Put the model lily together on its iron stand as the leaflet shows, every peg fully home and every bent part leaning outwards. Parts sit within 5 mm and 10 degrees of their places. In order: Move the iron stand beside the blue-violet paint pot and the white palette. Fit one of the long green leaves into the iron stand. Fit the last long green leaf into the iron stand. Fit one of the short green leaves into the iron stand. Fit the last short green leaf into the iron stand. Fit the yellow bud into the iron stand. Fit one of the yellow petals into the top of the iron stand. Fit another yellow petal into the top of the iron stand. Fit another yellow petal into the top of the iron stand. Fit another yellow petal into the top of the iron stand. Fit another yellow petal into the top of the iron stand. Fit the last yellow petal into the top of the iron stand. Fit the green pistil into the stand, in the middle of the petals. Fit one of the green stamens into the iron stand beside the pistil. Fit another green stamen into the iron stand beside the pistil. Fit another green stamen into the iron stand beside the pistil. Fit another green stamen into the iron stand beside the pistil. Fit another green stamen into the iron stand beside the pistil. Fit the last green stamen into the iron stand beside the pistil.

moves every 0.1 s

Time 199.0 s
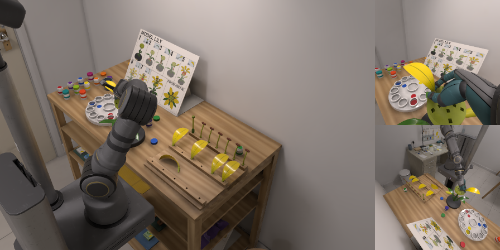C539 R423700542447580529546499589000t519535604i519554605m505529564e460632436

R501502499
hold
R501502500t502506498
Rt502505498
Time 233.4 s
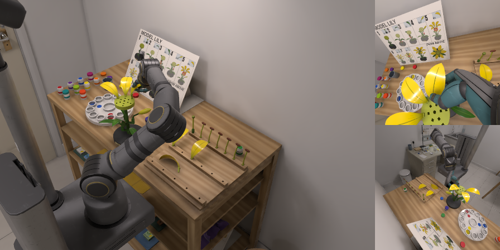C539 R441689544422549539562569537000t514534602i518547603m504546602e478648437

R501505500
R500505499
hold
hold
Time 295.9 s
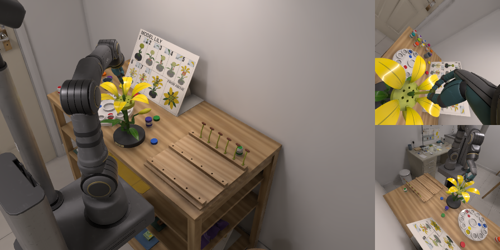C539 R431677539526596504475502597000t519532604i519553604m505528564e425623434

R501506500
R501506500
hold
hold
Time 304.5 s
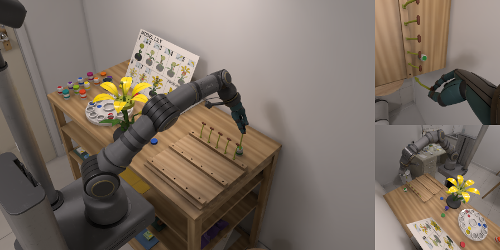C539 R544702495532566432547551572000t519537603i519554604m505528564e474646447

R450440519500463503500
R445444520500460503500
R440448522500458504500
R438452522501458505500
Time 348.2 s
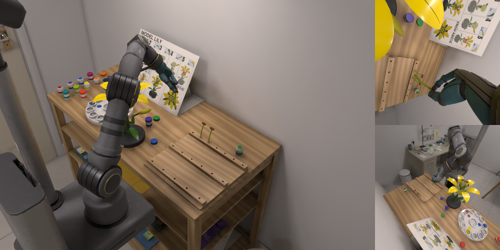C539 R479681532556557440534550580000t520537603i519554605m505528564e446636461

R432451518500485500500
R431455518500485500500
R431462518500485500500
R431477518500485500500
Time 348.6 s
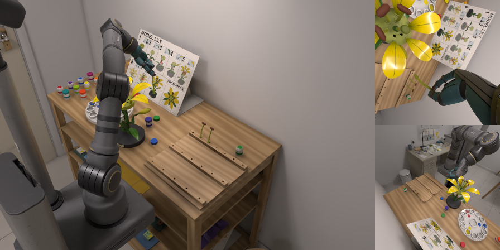C539 R458666538566557450521550584000t520537603i519554605m505528564e438636464

R433493517500485500500e479510517
R439510516500487500500
R447520514501488500500
R459525510501491500500
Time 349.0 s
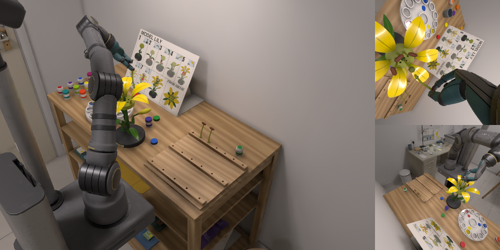C539 R438666544572557461508550586000t520537603i519554605m505528564e432639469

R470526507501493500500
R482525504
R491523502
R497517501500499501500
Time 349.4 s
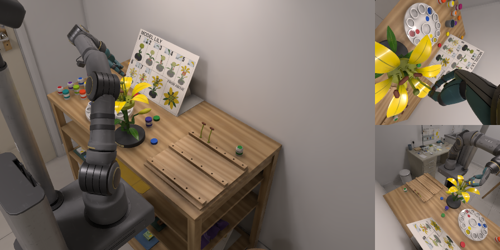C539 R430674547575557466503549587000t520537603i519554605m505528564e430640470

hold
hold
hold
hold
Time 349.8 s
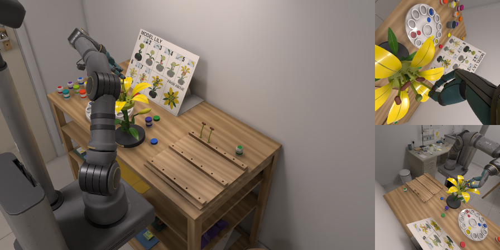C539 R430677547574557466502549587000t520537603i519554605m505528564e430640470

hold
hold
hold
R502499500
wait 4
R500500498499496501500
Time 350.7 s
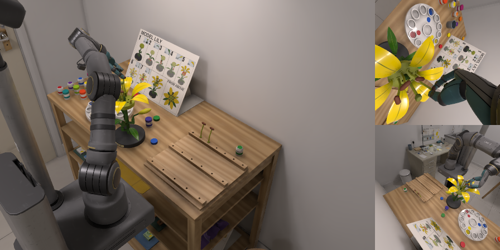C539 R430677547574557466502549587000t520537603i519554605m505528564e430640470

R500501497498493503500
R499501496497491504500
R500502496496491505500
R500501497497493504500
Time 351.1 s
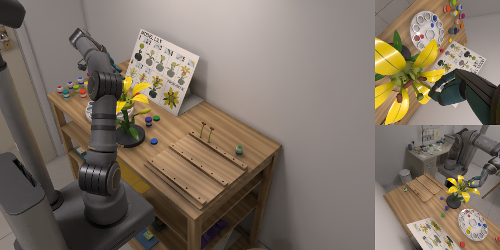C539 R430678546575559471493552585000t520537603i519554605m505528564e432638468

hold
hold
hold
hold
R501499499500499501500
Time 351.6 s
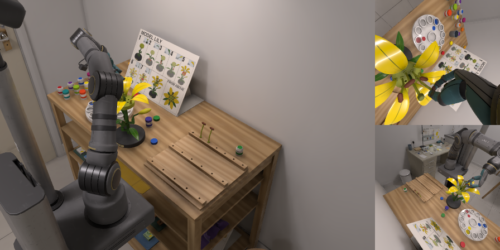C539 R430678546575560472490552584000t520537603i519554605m505528564e433638467

R501500499
hold
R502501500
R502502501
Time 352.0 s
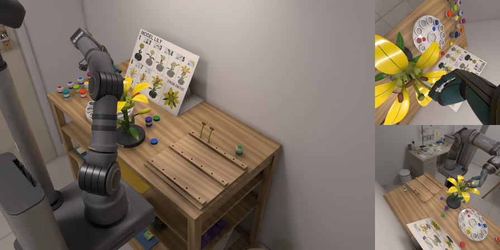C539 R430678546575561473488552584000t520537603i519554605m505528564e433637467

R503503501
R503503500
R503503500
hold
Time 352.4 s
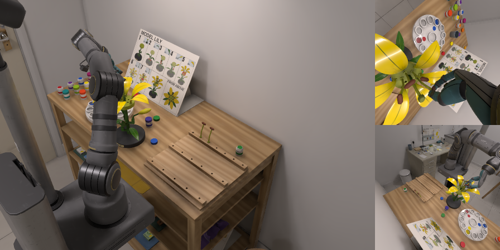C539 R430679546575561473488552584000t520537603i519554605m505528564e433638467

R501502499
hold
R501501499
hold
hold
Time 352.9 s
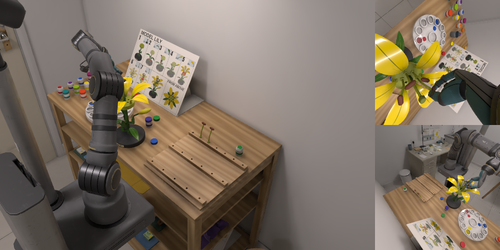C539 R430680546575561473488552584000t520537603i519554605m505528564e433638467

R501501500
R501503499
R501505499
R502506499
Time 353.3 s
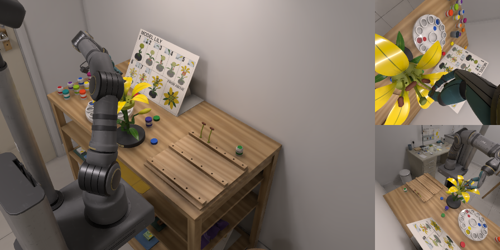C539 R430681546575561473489552584000t520537603i519554605m505528564e434638467

R502507500
R501506500
R501505500
hold
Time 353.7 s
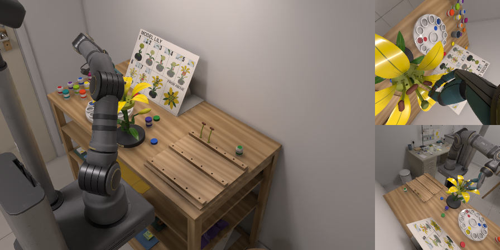C539 R430683546575561473488552584000t520537603i519554605m505528564e434638467

hold
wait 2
Rt503495501i500503500
Rt505496500
Rt505496500
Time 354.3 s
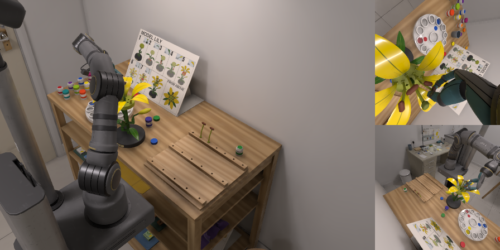C539 R430683546575561473488552584000t522535603i519556605m505528564e434638467

Rt501496500
Rt496494501i499500500
R501499499t495494501
Rt495494501
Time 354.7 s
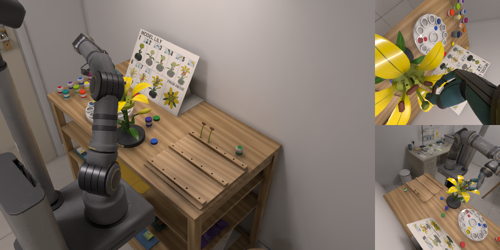C539 R430683546575561473488552584001t521529604i518557605m505528564e434638467

hold
hold
hold
R494493502
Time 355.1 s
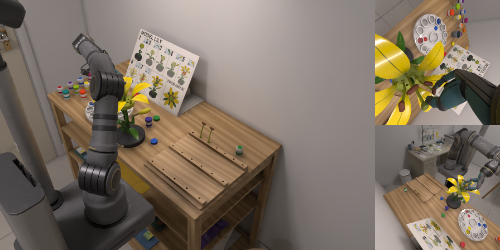C539 R430683546575561473488552584005t518525604i518557605m505528564e434638467

R488486505
R485476507
R488470506
R504467500500503500500
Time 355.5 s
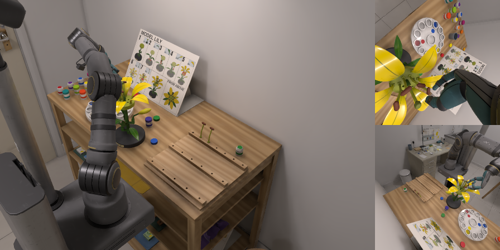C539 R426677548575561473488552584005t518525604i518557605m505528564e431640470

R522470492500506501500
R543480484500510501500
R560492477500513501500e526484477
R570505473500515501500
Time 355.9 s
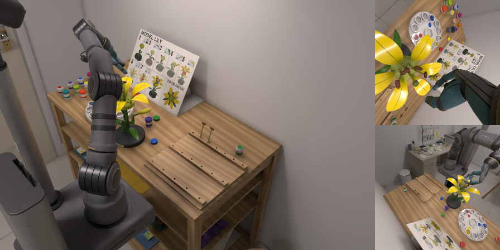C539 R436670545572561466495552585005t518525604i518557605m505528564e434637467

R576515471500516501500
R577521470500516501500
R577525469500516501500
R578527469500517502500
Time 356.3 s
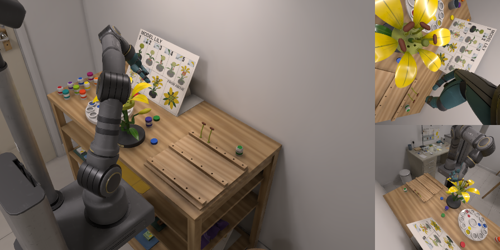C539 R459676535564562455509552585005t518525604i518557605m505528564e441632457

R578528469500517502500
R578528470500517502500
R577529470499516501500
R577529470499516501500e524506494
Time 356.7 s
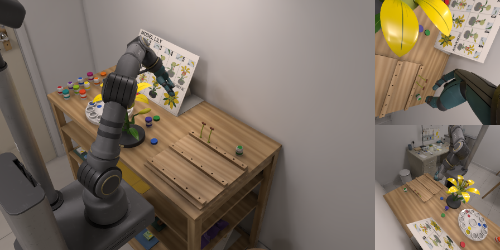C539 R482685525554563444523553582005t518525604i518557605m505528564e447631453

R577529470500516501500e527509497
R577529469500516501500
R577528469500516501500
R577528469500516501500
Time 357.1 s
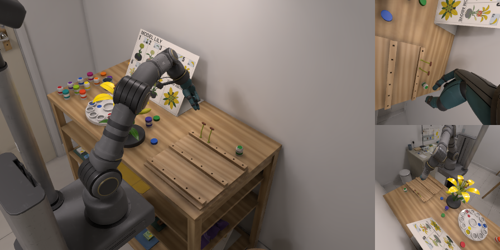C539 R506694515542563435537553576005t518525604i518557605m505528564e455635452

R577529470500516501500
R577529470500516501500
R577529470500516501500
R574528470500515501500
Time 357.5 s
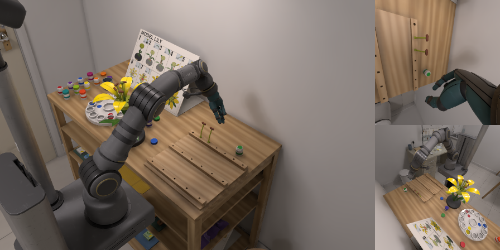C539 R529703505529564429549554568005t518525604i518557605m505528564e466643454

R570527471500514501500
R562524474500512500500
R553520479500510500500
R536513485500507500500
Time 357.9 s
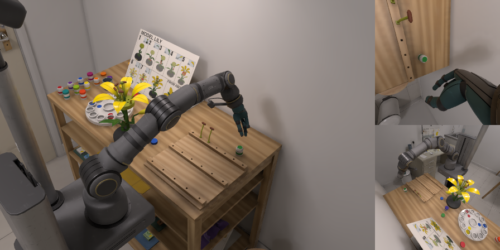C539 R549711497518564425557555561005t518525604i518557605m505528564e476656457

hold
hold
R502500499
hold
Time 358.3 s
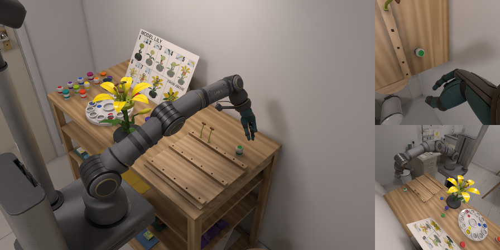C539 R554713495515564425559555559005t518525604i518557605m505528564e478661459

hold
B500501500
B500508500
B500520500
B500535500
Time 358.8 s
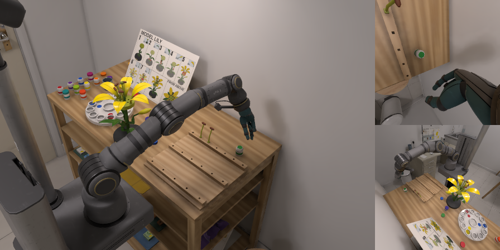C539 R552713497515564425559555559005t518525604i518557605m505528564e475661461

B500547500
B500556500
B500561500
B500562500
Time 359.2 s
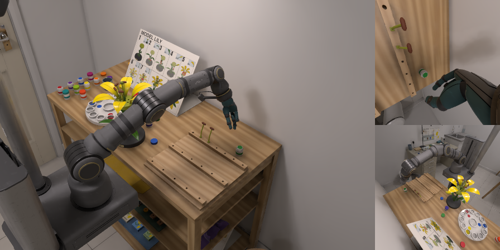C539 R536713513515564425559555559005t518525604i518557605m505528564e460661477

B500559500
B500552500
B500541500
B500528500
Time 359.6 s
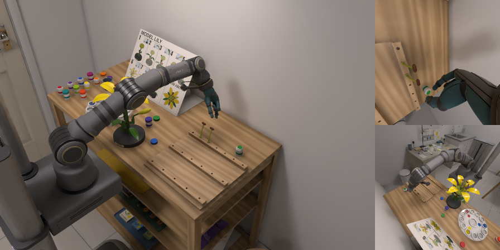C539 R520712530515564425559555559005t518525604i518557605m505528564e445661493

B500513500
hold
hold
hold
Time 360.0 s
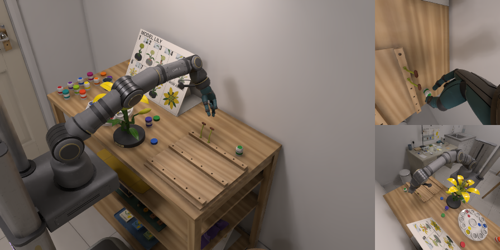C539 R518713531515564425559555559005t518525604i518557605m505528564e442661495

hold
hold
hold
R500509500
